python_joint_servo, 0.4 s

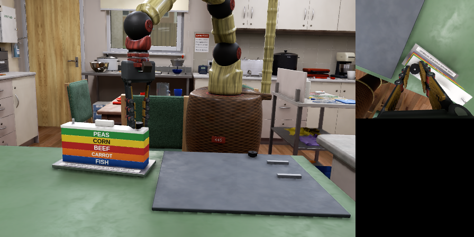R joints 17 26 33 68 0 53 122, 671 -198 158, 0 0 -100, 65 -76 0, 28. Torso joints 257. Base. Camera 1574 144 363, -95 -23 -20, -24 97 3
arm.servo_j([0.302, 0.449, 0.572, 1.188, 0.005, 0.931, 2.129])
arm.gripper.move(0.028)
torso.move(0.257)
base.move(0.000, 0.000, 0.000)

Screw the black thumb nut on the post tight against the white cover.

arm.servo_j([0.302, 0.444, 0.571, 1.196, 0.008, 0.916, 2.863])
arm.gripper.move(0.043)
